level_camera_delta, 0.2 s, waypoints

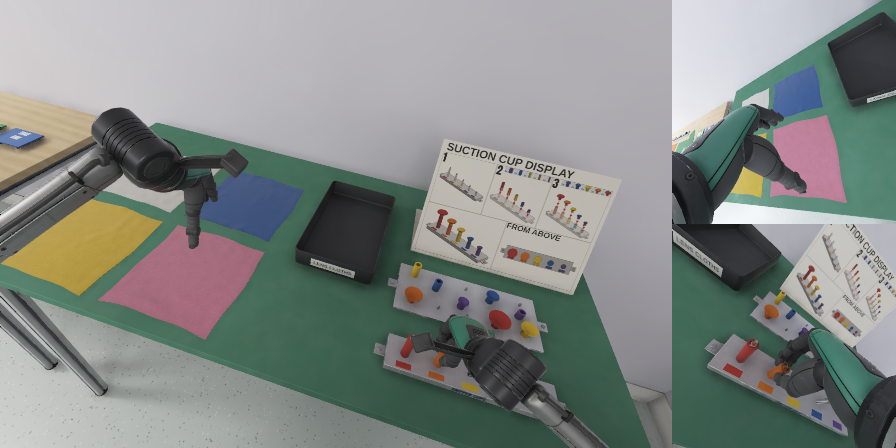R 267 558 285, 0 100 6, 28 -6 96, 8, tips 15 35 124, 23 57 125, 6 59 124, -10 43 56, -22 42 51. L -188 391 424, 0 100 0, 5 0 -100, 96, tips 15 12 123, 21 -106 124, 4 -106 125, -13 -107 122, -28 -104 102. Base. Camera 619, 8 67 74, 99 -11 0

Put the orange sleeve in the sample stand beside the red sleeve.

R500503499500500500492t504522491i498487495m500490496r500500500l500500500 L499500501499501500500 B500500500
